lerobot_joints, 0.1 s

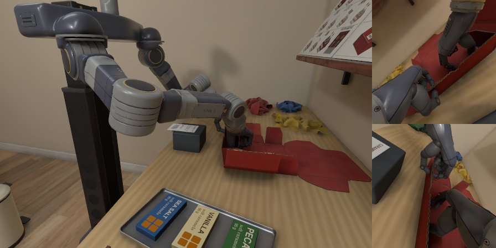R joints 30 75 -99 81 93 -45 -29, 503 -12 17, 0 0 -100, 28 96 0, 46, tips 15 18 124, 24 80 125, 7 78 125, -10 42 60, -21 40 55. L joints 46 37 -84 115 10 -85 46, 463 101 44, 7 -1 -100, -99 7 -7, 1, tips 18 -34 106, 20 -55 106, 6 -45 63, -10 -43 56, -22 -42 51. Torso joints 531. Base. Camera 525 -714 378, -27 90 -34, 96 28 -1
{"right_j1.pos": 30.2, "right_j2.pos": 74.8, "right_j3.pos": -98.6, "right_j4.pos": 80.8, "right_j5.pos": 93.5, "right_j6.pos": -45.3, "right_j7.pos": -29.5, "right_grip.pos": 48, "right_thumb_x.pos": 14.7, "right_thumb_y.pos": 17.9, "right_thumb_z.pos": 124.1, "right_index_x.pos": 23.5, "right_index_y.pos": 79.8, "right_index_z.pos": 125.0, "right_middle_x.pos": 6.5, "right_middle_y.pos": 78.2, "right_middle_z.pos": 125.0, "right_ring_x.pos": -9.9, "right_ring_y.pos": 41.6, "right_ring_z.pos": 60.0, "right_little_x.pos": -21.4, "right_little_y.pos": 40.5, "right_little_z.pos": 54.6, "left_j1.pos": 46.4, "left_j2.pos": 37.1, "left_j3.pos": -83.9, "left_j4.pos": 114.9, "left_j5.pos": 10.3, "left_j6.pos": -84.9, "left_j7.pos": 45.7, "left_grip.pos": 1, "left_thumb_x.pos": 18.0, "left_thumb_y.pos": -34.2, "left_thumb_z.pos": 106.4, "left_index_x.pos": 19.7, "left_index_y.pos": -54.7, "left_index_z.pos": 106.2, "left_middle_x.pos": 6.3, "left_middle_y.pos": -45.0, "left_middle_z.pos": 62.6, "left_ring_x.pos": -9.8, "left_ring_y.pos": -42.7, "left_ring_z.pos": 55.9, "left_little_x.pos": -21.9, "left_little_y.pos": -42.0, "left_little_z.pos": 50.9, "t1.pos": 531.1, "forward.pos": 0.0, "left.pos": 0.0, "turn_left.pos": 0.0}

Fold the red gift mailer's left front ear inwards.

{"right_j1.pos": 30.3, "right_j2.pos": 72.8, "right_j3.pos": -99.5, "right_j4.pos": 79.7, "right_j5.pos": 92.7, "right_j6.pos": -44.4, "right_j7.pos": -30.8, "right_grip.pos": 51, "right_thumb_x.pos": 14.7, "right_thumb_y.pos": 15.5, "right_thumb_z.pos": 124.8, "right_index_x.pos": 23.5, "right_index_y.pos": 80.0, "right_index_z.pos": 125.8, "right_middle_x.pos": 6.5, "right_middle_y.pos": 79.2, "right_middle_z.pos": 125.3, "right_ring_x.pos": -9.9, "right_ring_y.pos": 40.6, "right_ring_z.pos": 63.0, "right_little_x.pos": -21.2, "right_little_y.pos": 39.5, "right_little_z.pos": 56.2, "left_j1.pos": 44.9, "left_j2.pos": 37.5, "left_j3.pos": -83.4, "left_j4.pos": 114.1, "left_j5.pos": 10.6, "left_j6.pos": -85.9, "left_j7.pos": 45.9, "left_grip.pos": 0, "left_thumb_x.pos": 18.8, "left_thumb_y.pos": -47.3, "left_thumb_z.pos": 98.0, "left_index_x.pos": 21.4, "left_index_y.pos": -40.9, "left_index_z.pos": 98.7, "left_middle_x.pos": 6.3, "left_middle_y.pos": -44.7, "left_middle_z.pos": 62.2, "left_ring_x.pos": -9.9, "left_ring_y.pos": -42.9, "left_ring_z.pos": 55.8, "left_little_x.pos": -21.5, "left_little_y.pos": -42.1, "left_little_z.pos": 51.0, "t1.pos": 530.4, "forward.pos": -0.1, "left.pos": 0.1, "turn_left.pos": 0.0}
